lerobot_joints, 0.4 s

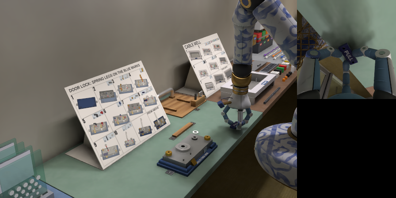R joints -4 36 -42 134 56 28 -14, 330 -180 838, 0 0 -100, 33 -94 0, 27, tips 0 -20 132, 21 12 132, -18 9 132. Torso joints 548. Base. Camera 136 1042 1426, 41 -84 -36, -90 -43 -2
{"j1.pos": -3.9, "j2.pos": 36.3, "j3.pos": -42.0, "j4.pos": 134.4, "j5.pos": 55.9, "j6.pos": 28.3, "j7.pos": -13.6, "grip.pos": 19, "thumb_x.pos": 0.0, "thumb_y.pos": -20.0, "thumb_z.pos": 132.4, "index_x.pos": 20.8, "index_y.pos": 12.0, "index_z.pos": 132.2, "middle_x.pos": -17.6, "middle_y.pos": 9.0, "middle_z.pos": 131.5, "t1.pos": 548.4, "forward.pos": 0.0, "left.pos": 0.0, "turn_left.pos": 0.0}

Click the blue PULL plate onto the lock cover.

{"j1.pos": -24.9, "j2.pos": 31.5, "j3.pos": -52.3, "j4.pos": 132.9, "j5.pos": 45.0, "j6.pos": 35.3, "j7.pos": 8.6, "grip.pos": 8, "thumb_x.pos": 0.0, "thumb_y.pos": -18.3, "thumb_z.pos": 131.4, "index_x.pos": 16.0, "index_y.pos": 9.0, "index_z.pos": 130.0, "middle_x.pos": -14.4, "middle_y.pos": 9.1, "middle_z.pos": 130.6, "t1.pos": 548.9, "forward.pos": 0.0, "left.pos": 0.0, "turn_left.pos": 0.0}
